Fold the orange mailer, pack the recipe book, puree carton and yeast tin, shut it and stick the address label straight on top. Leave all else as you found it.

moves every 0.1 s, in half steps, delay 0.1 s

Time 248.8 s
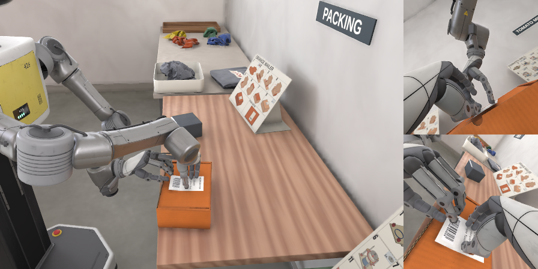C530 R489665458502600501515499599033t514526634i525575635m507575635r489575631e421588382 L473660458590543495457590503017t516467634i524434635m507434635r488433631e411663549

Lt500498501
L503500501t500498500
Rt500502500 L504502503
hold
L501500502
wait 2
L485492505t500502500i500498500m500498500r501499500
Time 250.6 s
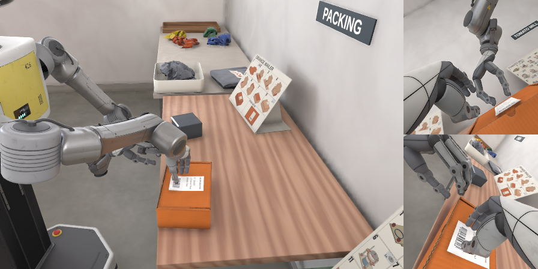C530 R480661458504600500515499599032t515527634i525575635m507575635r489575631e418581376 L461653475587547487454588507030t515473634i524426636m507426635r489426631e408663570

R496528500 L515498570503514505500t500501500i500499500m500499500r500499500e501458597
R498520501 L515496570503512505500t499504500i500496500m500496500r500496500e499452596
R498518501 L513496571501512506500t500501500i500499500m500499500r500499500e496446595
L515498570500514504500t499504500i500496500m500496500r500496500
L517498569501514506500t500501500i500499500m500499500r500499500
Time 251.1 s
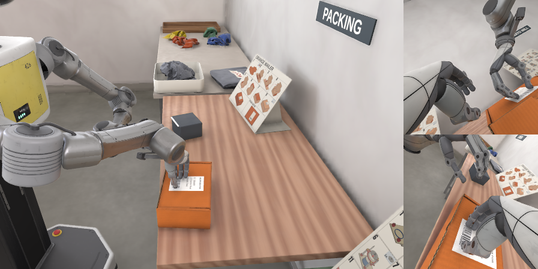C530 R480665458504600500515499599032t515527634i525575635m507575635r489575631e418584376 L465652492582552478450585515038t514477634i524422636m507422635r489421632e408651594

L519498568501514506500t499504500i500496500m500496500r500496500
R497518499 L518498567501514506500t500501500i500499500m500499500r500499500e485430580
L515498555502512504500t499504500i500496500m500496500r500496500e488436563
L511498541502508504500t499506500i500494500m500494500r500494500e490450544
L507498523t499509500i500491500m500491500r500491500
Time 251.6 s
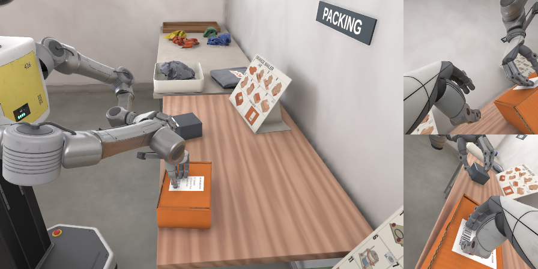C530 R480665459503600500515500599033t515526634i525574635m507575635r489575631e418584377 L469652509576556468448583522045t514480634i525419636m507418635r489418632e404635616

Lt499508500i500493500
hold
Ri499501501
hold
hold
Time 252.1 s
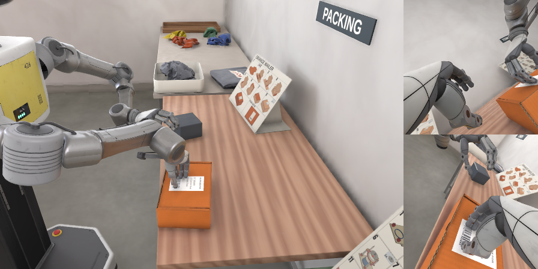C530 R480665459503600500515500599033t515526634i525574635m507575635r489575631e418584377 L470652512575557467448582523063t512489634i525410636m507410635r489409632e403631619

hold
Rt500502500 L498498496
Ri500502500
hold
Ri500503500
hold
R497508499t500502501 Lt500503500i500497500m500497500r500497500
R497490499i500502501 Lt499506500i500493500m500493500r500493500
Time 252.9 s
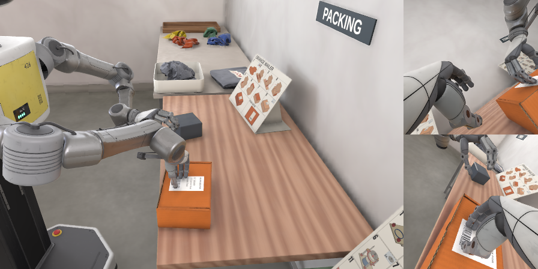C530 R480665458503600500515500599032t515526634i525575635m507575635r489575631e418584377 L470652511575557467448582523064t512489634i525409636m507410635r489409632e403632618

R509476500 Lt499509500i500490500m500490500r500490500
R530468499i500499500 L497498499t498510500i500489500m500489500r500489500
R554474497t500499499 Lt498511500i500489500m500489500r500489500
R571486495 Lt498511499m500489500r500489500
R571500495 Lt499508499i500492499m500491500r500492500
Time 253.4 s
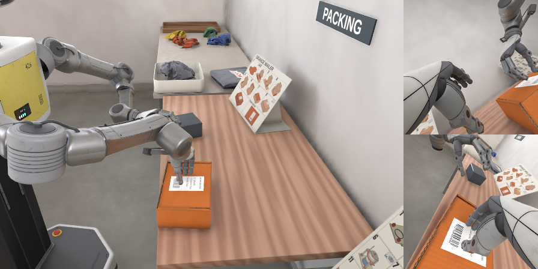C530 R488660458503600501515499599031t515528634i525576636m507575635r489575631e421585381 L470652511575557467448582523094t510504634i525393636m507394636r489393632e403632619

R554512497t500499500i500499500e526522545
R531522496
R513524499
R499524498
R497518499
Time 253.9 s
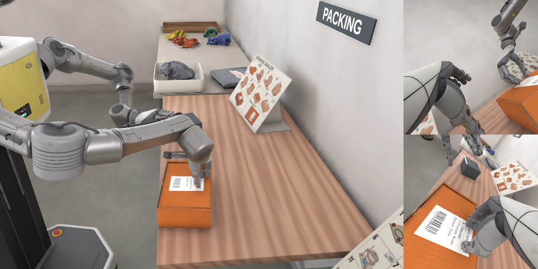C530 R498664457503600501515499599032t515527634i525575636m507575635r489575631e425589387 L470652511575557467447582523104t509510633i525387635m507387636r488387632e403632619

R497520499
hold
R496520497
hold
hold
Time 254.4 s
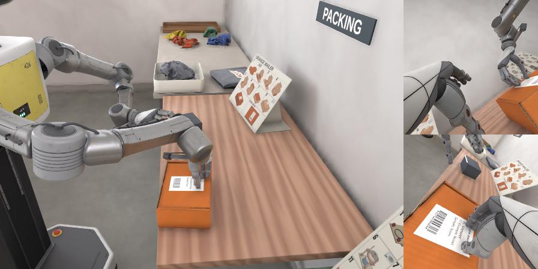C530 R498665458504600500515499599033t515526634i525574635m507575635r489575631e425590388 L470652511575557467448582523104t509510633i525387635m507387636r488387632e403632618

Ri500501500
Rt500501500
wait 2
Rt500501501
hold
Rt500502501
hold
R497512499t500499500i500502500m500501500r500502500
R497500499
R497478499t499496500i500505501m500503500r500503500
R496448497t499495500i500505501m500503500r500503500
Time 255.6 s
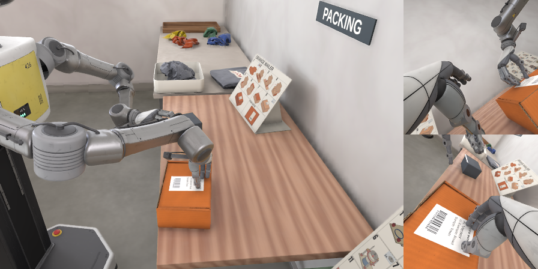C530 R498665457503600500515500599034t515526634i525576635m507576635r489577631e425590388 L470652511575557467447582523104t509510633i525387635m507387636r488387632e403632618

R493430494i500503500m500503500e496458486
R488434488502502499500t499496500i500502500m500504501r500504500
R484450479502506499500t500498500i500500499m500502500r500502500
R479464465504510500500t499496500i500504500m500505500r500505500
R474478455504512500500t500498500i500502500m500502500r500502500
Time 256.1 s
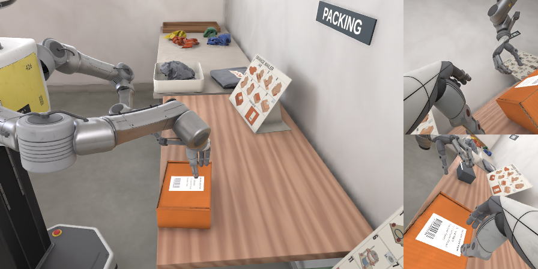C530 R497650455504600501518498598044t514521634i525581635m507581635r489582631e422581383 L470652511575557467447582523104t509510633i525387635m507387636r488387632e403632619

R471486447504514500500t499495500i500505500m500505500r500505500
R466490445504514500500t500498500i500501500m500501500r500501500
R466490445506514499500t499496500i500504500m500504500r500504500e456486448
R467488445506514499500t500499500i500501500m500501500r500501500
R467490445504516500500t499496500i500505500m500505500r500505500
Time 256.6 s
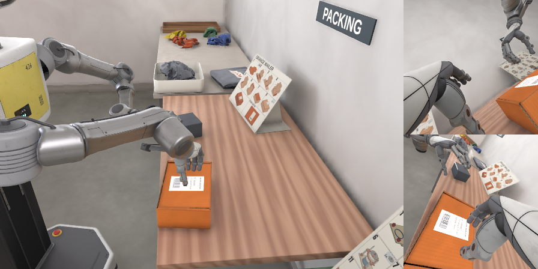C530 R489647441505600505530494595054t513516634i525586636m507586635r489587631e412577369 L470652511575557467448582523104t509510633i525387635m507387636r488387632e403632619

R467492445504516500500t500498500i500502500m500502500r500502500
R468490446504514498500t499495500i500505500m500505500r500505500
R466488447504514498500t500498500i500501500m500501500r500501500
R466488447504514500500t499495500i500504500m500504500r500504500
R467490445506514499500t500498500i500502500m500502500r500502500e452484468
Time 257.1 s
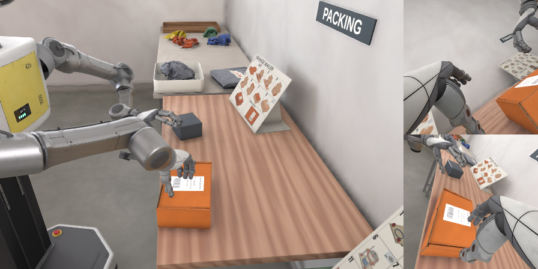C530 R481645428507599508542490590063t512511634i525590636m507590635r488591632e398573357 L470652511575557467448582523104t509510633i525387635m507387636r488387632e403632619

R467490445506514499500t499495500i500505500m500505500r500505500e450486468
R468490446504516500500t500498500i500503500m500503500r500503500
R466490447504516500500t499495500i500505500m500505500r500505500
R466490447504514500500i500503500r500503500
R466490447504514500500t499494499i500505500m500505500r500505500
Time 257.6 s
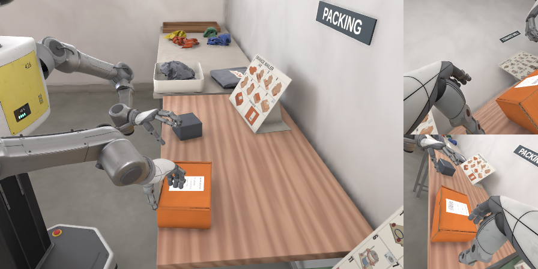C530 R473642414509599512554485583074t511506634i525596636m507596635r488597632e384570348 L470652511575557467447582523104t509510633i525387635m507387636r488387632e403632619

R471490452504514500500t500497499
R477490460504512498500t499494500i500506500m499506500r500506500
R484494475t499493500i500508500m499508500r500508500
R491498491500502500500
hold
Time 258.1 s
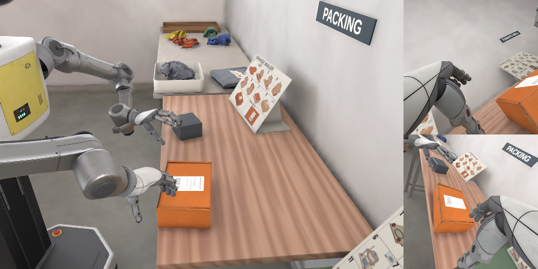C530 R468640404511598514561482577093t510497634i525606636m506605636r488606632e372568343 L470652511575557467448582523104t509510633i525387635m507387636r488387632e403632618

Rt500499500
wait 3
L496498502
hold
L497498504
hold
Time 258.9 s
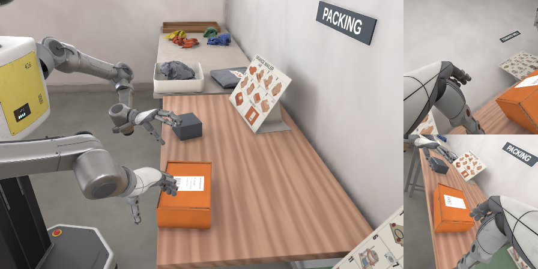C530 R468641404511598514561483577096t510495634i525608636m506607635r488608632e372568343 L470652511575557467447582523104t509510633i525387635m507387636r488387632e403632619

hold
hold
hold
hold
hold
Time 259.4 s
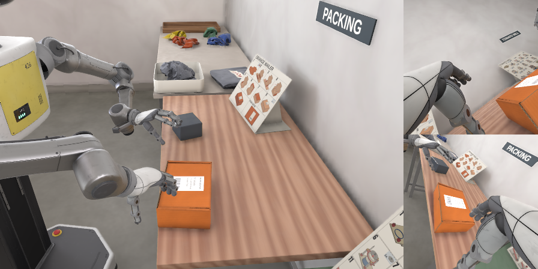C530 R468641404511598514561483577096t510495634i525608636m506607635r488608632e372568343 L470652511575557467447582523104t509510633i525387635m507387636r488387632e403632619

hold
hold
hold
hold
hold
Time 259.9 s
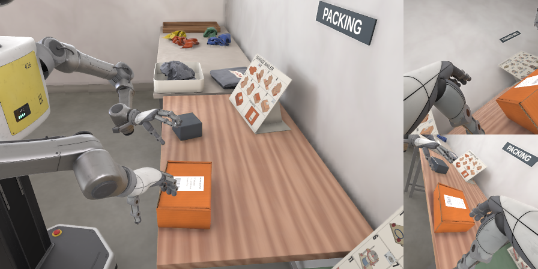C530 R468641404511598514561483577096t510495634i525608636m506607635r488608632e372568343 L470652511575557467447582523104t509510633i525387635m507387636r488387632e403632619

done
